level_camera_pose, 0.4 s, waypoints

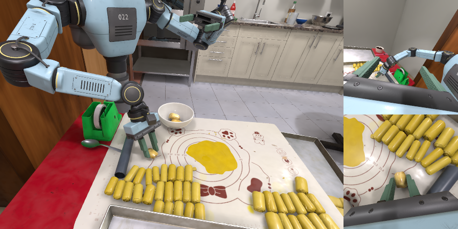R -39 449 430, 31 91 -26, -66 0 -76, 30. L 90 84 725, -69 7 -72, -72 -11 68, 110. Camera 472, 4 56 83, 100 -7 0
R490612357531591474434500424030 L522521431431507428428489568110

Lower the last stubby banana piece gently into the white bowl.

R489602358531591473434500425029
